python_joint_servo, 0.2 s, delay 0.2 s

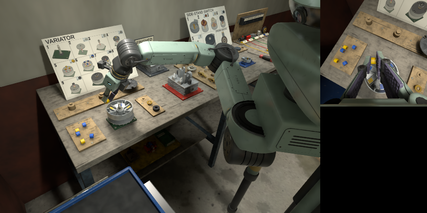R joints 85 104 -74 115 -94 78 51, 725 -209 970, 49 -14 -86, -28 -96 0, 13. Torso joints 606. Base. Camera 405 413 1449, 13 -78 -62, -98 -18 2
arm.servo_j([1.478, 1.809, -1.291, 2.006, -1.638, 1.370, 0.889])
arm.gripper.move(0.013)
torso.move(0.606)
base.move(0.000, 0.000, 0.000)

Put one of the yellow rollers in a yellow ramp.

arm.servo_j([1.547, 1.772, -1.273, 2.007, -1.608, 1.353, 0.745])
arm.gripper.move(0.009)
